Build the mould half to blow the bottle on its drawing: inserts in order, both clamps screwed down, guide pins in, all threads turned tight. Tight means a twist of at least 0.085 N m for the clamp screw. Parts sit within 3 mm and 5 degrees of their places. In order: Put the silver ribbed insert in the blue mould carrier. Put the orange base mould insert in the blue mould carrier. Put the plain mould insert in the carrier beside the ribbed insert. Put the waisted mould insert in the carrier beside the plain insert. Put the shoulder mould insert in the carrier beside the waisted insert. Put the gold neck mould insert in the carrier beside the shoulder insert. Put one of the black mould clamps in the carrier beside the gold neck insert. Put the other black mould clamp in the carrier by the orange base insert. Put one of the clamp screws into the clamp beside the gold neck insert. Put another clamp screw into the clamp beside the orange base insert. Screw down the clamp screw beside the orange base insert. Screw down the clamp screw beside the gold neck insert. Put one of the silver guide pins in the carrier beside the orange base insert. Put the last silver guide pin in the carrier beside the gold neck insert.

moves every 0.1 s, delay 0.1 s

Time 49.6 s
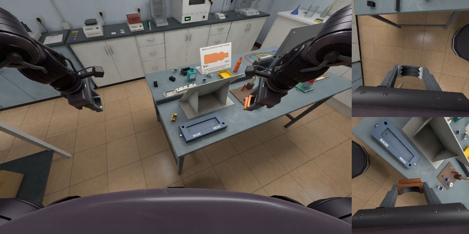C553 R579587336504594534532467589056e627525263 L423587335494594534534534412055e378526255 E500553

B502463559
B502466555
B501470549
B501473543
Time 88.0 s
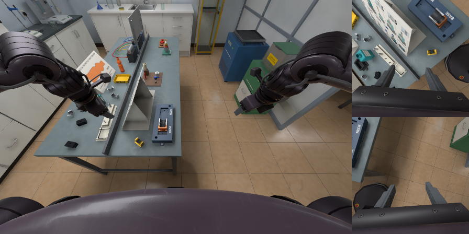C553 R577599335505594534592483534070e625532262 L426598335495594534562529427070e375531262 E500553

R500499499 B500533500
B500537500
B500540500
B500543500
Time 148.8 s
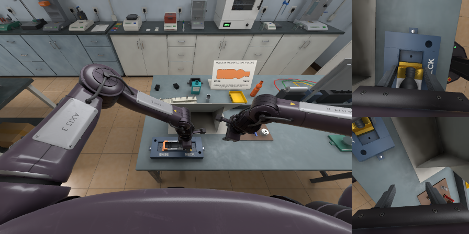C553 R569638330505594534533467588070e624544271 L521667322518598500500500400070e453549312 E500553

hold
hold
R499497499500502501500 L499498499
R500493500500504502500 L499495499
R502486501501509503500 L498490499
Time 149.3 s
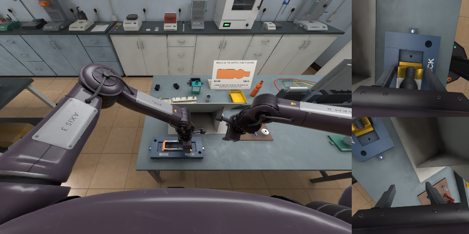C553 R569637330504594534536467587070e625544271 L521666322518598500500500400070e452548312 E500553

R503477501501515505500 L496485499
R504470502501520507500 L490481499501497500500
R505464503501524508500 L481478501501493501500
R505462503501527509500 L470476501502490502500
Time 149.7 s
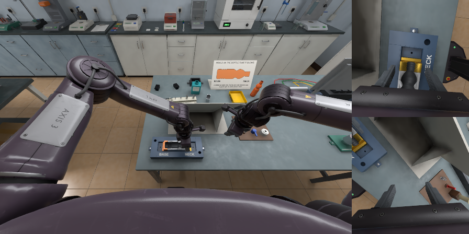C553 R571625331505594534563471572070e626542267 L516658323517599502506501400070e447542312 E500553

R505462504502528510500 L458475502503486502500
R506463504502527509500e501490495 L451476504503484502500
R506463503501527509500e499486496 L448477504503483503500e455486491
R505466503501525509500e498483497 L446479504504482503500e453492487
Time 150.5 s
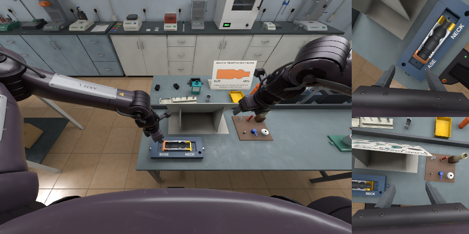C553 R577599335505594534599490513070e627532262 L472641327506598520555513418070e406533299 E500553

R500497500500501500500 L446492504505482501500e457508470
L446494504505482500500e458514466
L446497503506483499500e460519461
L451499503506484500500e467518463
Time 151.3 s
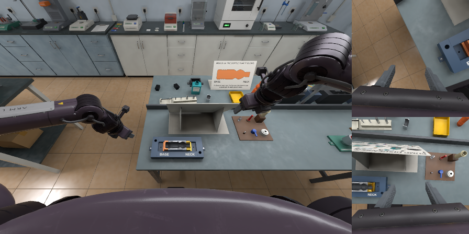C553 R577598335505594534599490512070e627531262 L435638330496594534585521451070e379543272 E500553

L497500500
hold
hold
hold
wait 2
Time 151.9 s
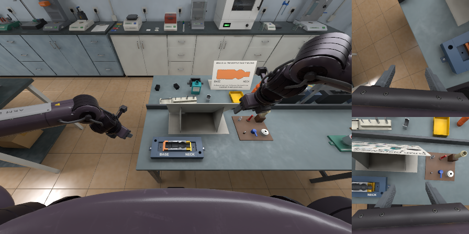C553 R577599335505594534599490512070e627531262 L434639330495594534585522452070e378545270 E500553

L501499499
R501499498 L502499499
L501499499
hold
hold
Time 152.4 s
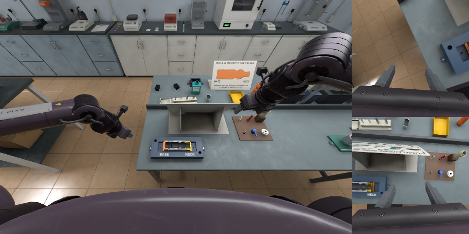C553 R577599335505594534599491512070e627531262 L434638330495594534585522452070e378544271 E500553

B499503500
B497511500
B494522500
B491534499
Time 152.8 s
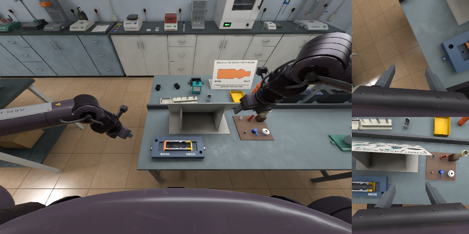C553 R576599335504594533599491512070e625531261 L433638330495594534585522452070e376544270 E500553

B488543499
B485550500
B484555500
B484556500
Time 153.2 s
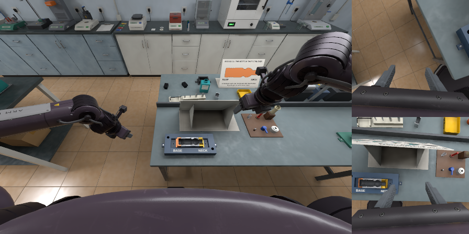C553 R577599335505594534599490512070e627531262 L434638330496594534585521452070e378545270 E500553

B485555500
B485552500
B487546499
B489538499
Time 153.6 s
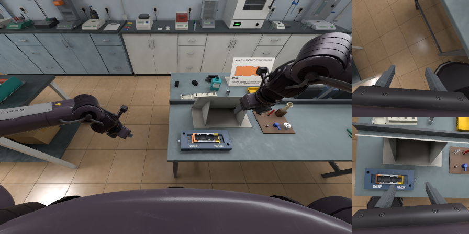C553 R578599335505594534599490512070e628531262 L435639331496594534585521452070e379544271 E500553

R502500499 B492529500
B495518500
hold
L504499500500500501500 B500502496
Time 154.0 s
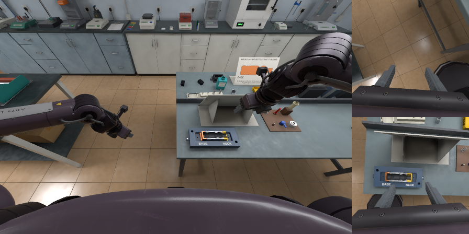C553 R578598335505594534599490512070e629532262 L435639331496594534585521452070e381544272 E500553

B500505490
B500511483
B500515477
B501520470
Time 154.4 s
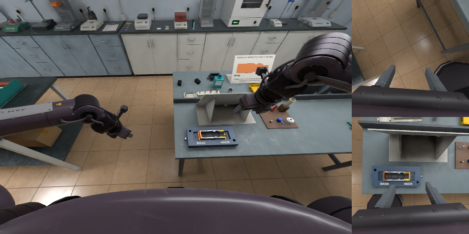C553 R577599335505594533599491512070e626531262 L434638330495594534585522452070e377544271 E500553

B501524464
B501526458
B501529452
B502533446
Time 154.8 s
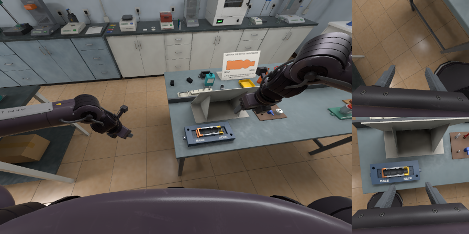C553 R577599335505594533599490512070e627531262 L434639330495594534585522452070e379544271 E500553

B502536442
B502539437
B502542433
B503544430
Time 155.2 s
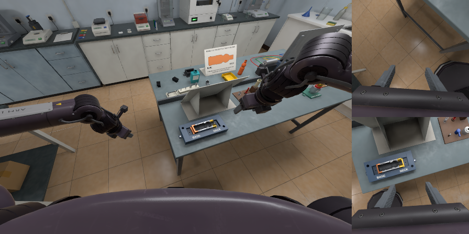C553 R577599335505594534599491512070e627531262 L434638331495594534585522452070e378544271 E500553

B503546427
B504547424
B504548421
B504550420
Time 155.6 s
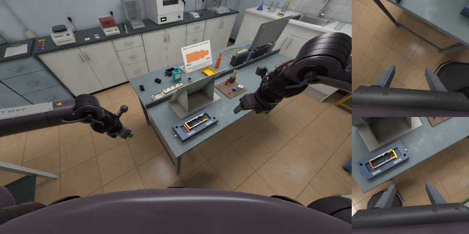C553 R577599335505594534599491512070e627531262 L434638331495594534585522452070e379544272 E500553

B503551419
B503550419
B504550418
B504551418
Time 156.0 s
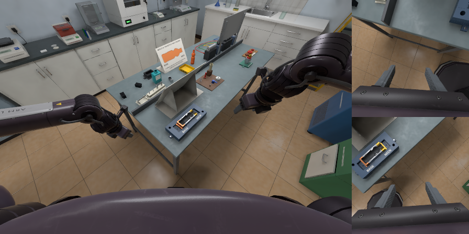C553 R577599335505594534599490512070e627531263 L434638331495594534585522452070e379544272 E500553

B504550420
B504549422
B503547424
L500499499 B503546426
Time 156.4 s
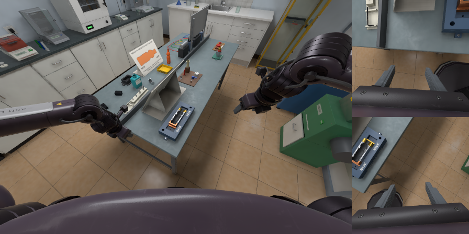C553 R577599335505594533599490512070e627531262 L434639331495594534585522452070e379544271 E500553

B503543430
B503541434
B502538438
B502536442
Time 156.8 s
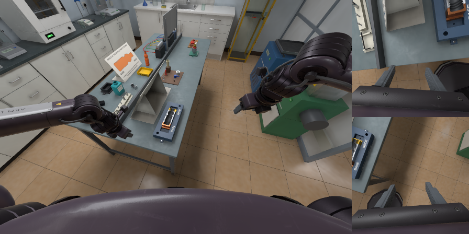C553 R577599335505594534599490512070e627531262 L434639331495594534585522452070e379544271 E500553

B502533447
B501530453
B501526458
B501522464
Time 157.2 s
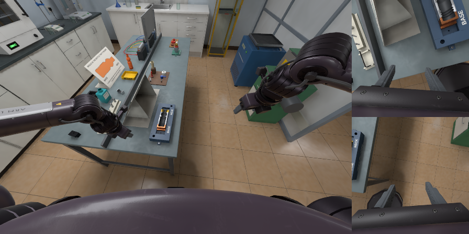C553 R577599335505594534599490512070e628531262 L434639330495594534585522452070e379544271 E500553

B500518471
B500514477
B500510483
B500506490
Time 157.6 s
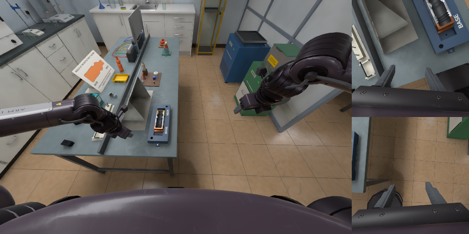C553 R577599335505594534599490512070e627531262 L434639330495594534585522452070e379544271 E500553

B500503497
B501504501
B502510504
B503517506
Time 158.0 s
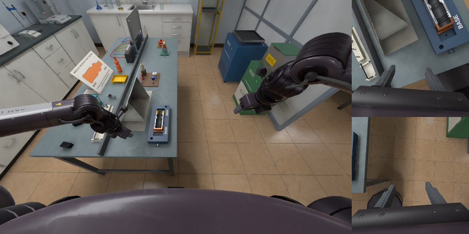C553 R577599335504594534599491512070e626531262 L434638331495594534585522452070e377544271 E500553

B504524509
B506530511
B507536513
B507541514
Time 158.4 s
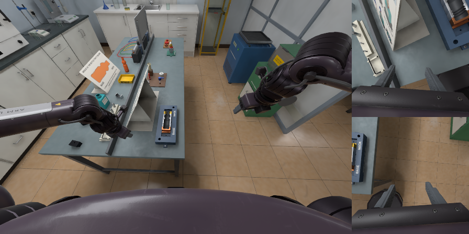C553 R577599335505594534599490513070e626531262 L434638331495594534585522452070e378545271 E500553

B508546516
B509550517
B510554519
B510558520
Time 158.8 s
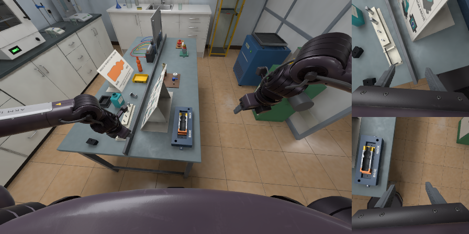C553 R577599335505594534599491512070e626531262 L434638330495594534585522452070e378544271 E500553

B510560521
B511563522
B511564523
B511564523
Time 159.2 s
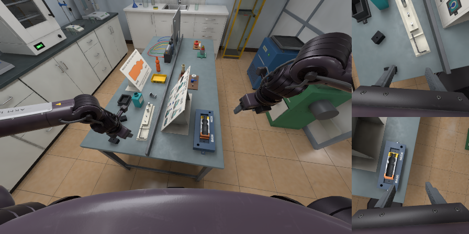C553 R577599335505594533599491512070e627531262 L434638330495594534585522452070e378544271 E500553

B511564523
B511564522
B511562521
B511559521
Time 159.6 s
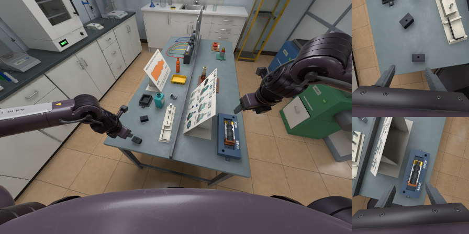C553 R577599335505594533599490512070e627531262 L434638330495594534585522452070e379544271 E500553

B510557521
B509554519
B509550517
B508545516
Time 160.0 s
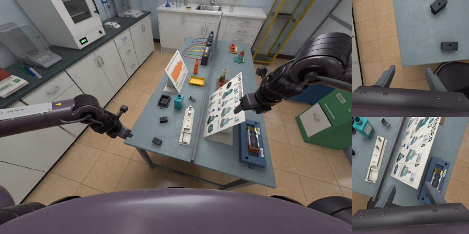C553 R577599335505594533599490512070e628531262 L434639330495594534585522452070e379544271 E500553

B507540514
B506534512
B505528510
B504522508
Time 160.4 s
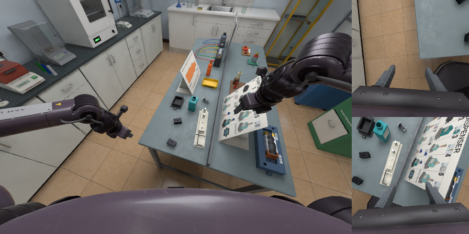C553 R578599335505594533599490512070e628531261 L435639330495594534585522452070e380544271 E500553

B503516505
B502509503
hold
hold
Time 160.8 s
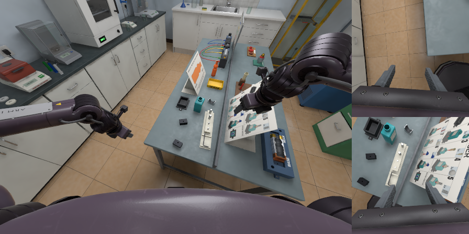C553 R578599335505594533599490512070e628531262 L435639330495594534585522452070e380544271 E500553

hold
hold
hold
hold
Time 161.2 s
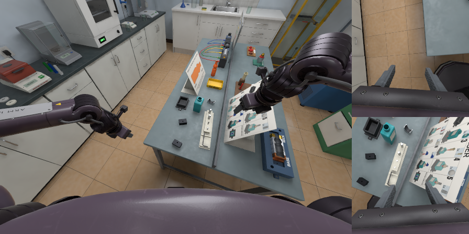C553 R577599335505594534599491512070e627531262 L434638330495594534585522452070e378544271 E500553

hold
hold
hold
R496502501
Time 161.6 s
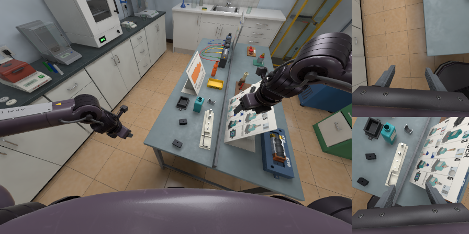C553 R577599335505594534599490512070e627531262 L434638330495594534585522452070e379544271 E500553

R490506504
R481511510501500501500
R473517515
R467523519501499502500
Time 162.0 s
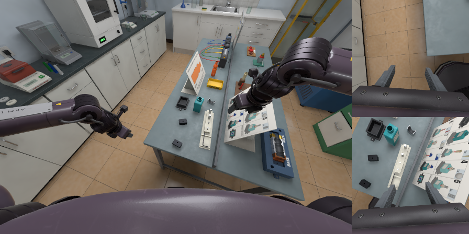C553 R569604340504594534599491512070e623529270 L434638331495594534585522452070e379544271 E500553

R463527521
R462529521501500502500e471498540
R462531521501500502500e470502538
R463532520502499502500e469509536
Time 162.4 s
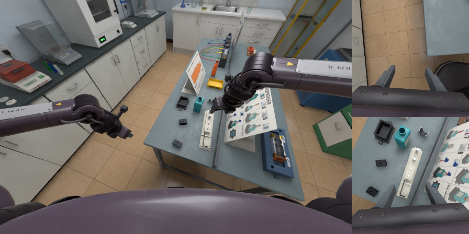C553 R553618350501594535599494513070e611528287 L434639330495594534585522452070e379544271 E500553

R463534520502499502500e468515534
R464536521501499503500e465517532
R465537520
R467537519502500502500
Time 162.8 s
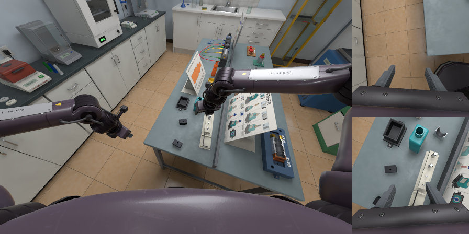C553 R536634359498593536599496514070e595535301 L434638330495594534585522452070e379544271 E500553

R468537518502500502500
R469537518502499502500
R470537517
R475533515501500502500
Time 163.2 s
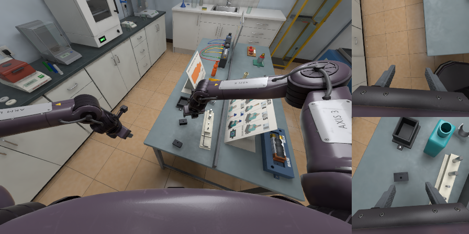C553 R522651367496593537599498515070e580547309 L434638330495594534585522452070e379544270 E500553

R480527512
R488518508
R495509504
R499502501
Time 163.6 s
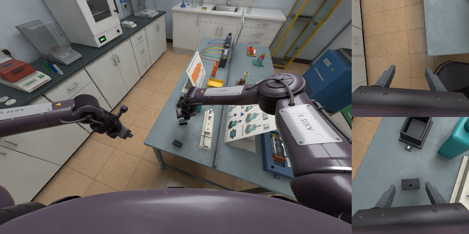C553 R515660371495593538599500514070e572554311 L434639330495594534585522452070e379544270 E500553

R501500499
hold
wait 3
R502499499
R503499499
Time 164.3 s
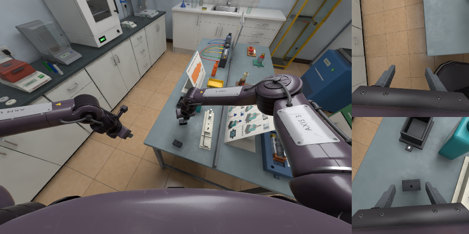C553 R515661372495592538599500514070e572555311 L434639330495594534585522452070e379544270 E500553

hold
hold
hold
R500505499
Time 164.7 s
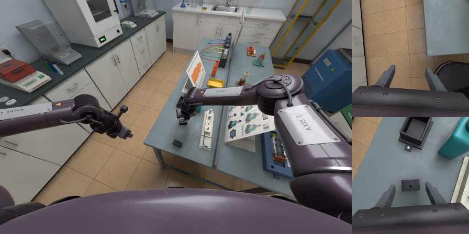C553 R516661372495592538599500514070e572555311 L434638330495594534585522452070e379544270 E500553

R500511499501500500500
R500517499
R500521499
R501521499
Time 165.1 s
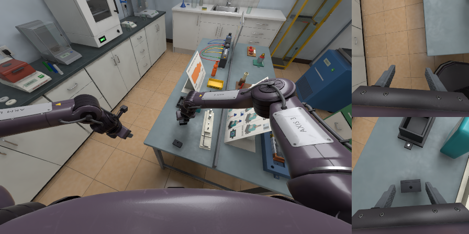C553 R515668372495592538599500514070e570560311 L434638330495594534585522452070e379544270 E500553

R501517499
R501512499
R501507499
hold
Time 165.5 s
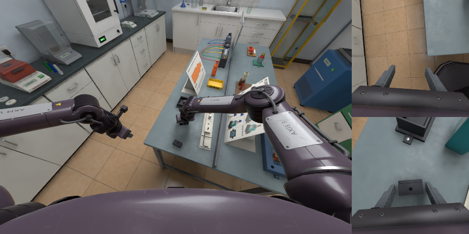C553 R515674372495592538599500514070e568564311 L434638330495594534585522452070e379544270 E500553

R501500498500500501500
hold
hold
R500499499
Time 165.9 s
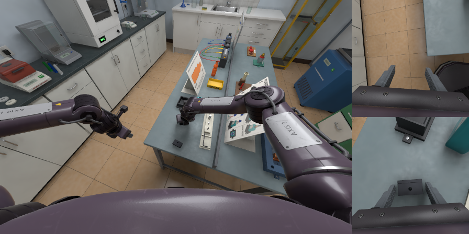C553 R515674372494592538599500514070e568564310 L434638330495594534585522452070e379544270 E500553

hold
R500499499
R500499499
hold
hold
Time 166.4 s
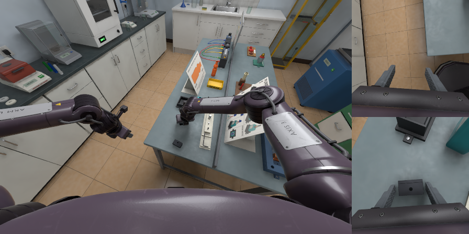C553 R515674372494592538599500514070e568564310 L434638330495594534585522452070e379544270 E500553

R501499499500500500460
R501499499500500500460
R501499499500500500460
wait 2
R500499498500500500460
R500499498500500500490
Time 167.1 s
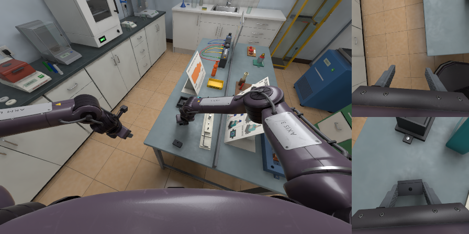C553 R515674372494592538599500514056e568564310 L434638330495594534585522452070e379544270 E500553

R500496499500500500490 L505499499
R501492499500500500490e499494501 L511499499500500499500
R502482499e502487502 L520500499500500498500
R503474498 L530501498499501498500
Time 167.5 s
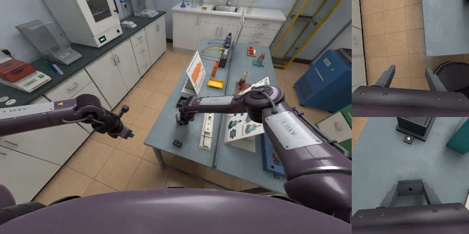C553 R515672371495592538599500514056e569561311 L438638330496594534585521452070e381544274 E500553

R508465494 L539501498499501497500
R516461488 L546503499500500496500
R526462482500500499500 L549506498500500496500
R534466476500500498500 L549509498499501495500e531504534
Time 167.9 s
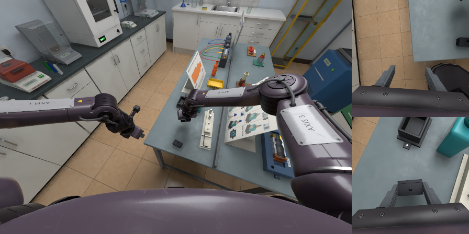C553 R520657368495592538599500514056e580550309 L455640330501594533586516451070e392545288 E500553

R539470471499500498500 L548511498499501495500
R541472469499501498500 L548513498499501495500
R543473468499501498500 L549517498499501495500
R543473468499500498500e537481473 L548519499500501496500
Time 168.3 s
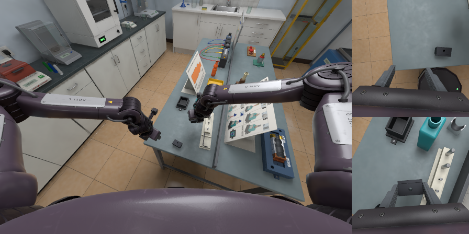C553 R536645356498593537599497514056e598540300 L477646330509595531586509450070e406550301 E500553

R543474468499500497500 L547521499500501496500
R542475468498501497500e538494464 L545521499499501495500e535517514
R542477468e539504459 L538519499499501496500
R541479469499501498500 L529517499500500497500
